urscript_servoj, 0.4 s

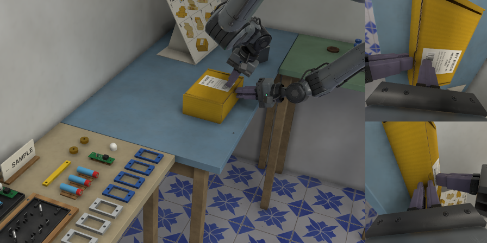R joints -19 -7 1 63 -24 25 66, 377 -82 64, 90 35 -26, 24 9 97, 10. L joints 32 -1 -79 62 -30 -71 36, 413 -67 95, 36 14 -92, 86 33 38, 0. Torso joints 724. Base. Camera -538 1142 913, 59 -60 -54, -70 -72 4
servoj([-0.3305, -0.1281, 0.0213, 1.1082, -0.4203, 0.4280, 1.1534]) # right
rq_move(227) # right
servoj([0.5667, -0.0256, -1.3863, 1.0830, -0.5215, -1.2407, 0.6233]) # left
rq_move(255) # left
set_torso([0.724])
set_base([0.000, 0.000, 0.0000])

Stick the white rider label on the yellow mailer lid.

servoj([-0.5063, -0.1244, 0.0395, 1.3340, -0.4535, 0.3775, 1.1729]) # right
rq_move(157) # right
servoj([0.4277, 0.1256, -1.1502, 1.4703, -0.7172, -1.4835, 0.6241]) # left
rq_move(157) # left
set_base([0.000, 0.000, 0.0001])
